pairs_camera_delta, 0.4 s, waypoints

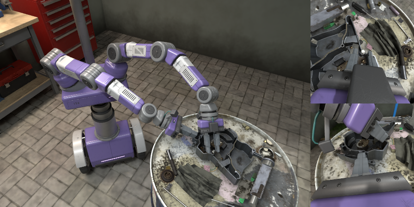R 169 136 938, 90 42 8, -25 67 -70, 0. L 235 187 870, 10 99 3, -99 10 -7, 28. Camera 804, 0 -72 -69

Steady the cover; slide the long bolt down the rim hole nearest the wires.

R: position x=-7 y=-8 z=-4 rotation rx=+0.5 ry=-1.0 rz=+0.4 grip=+20 | L: position x=+0 y=-17 z=-5
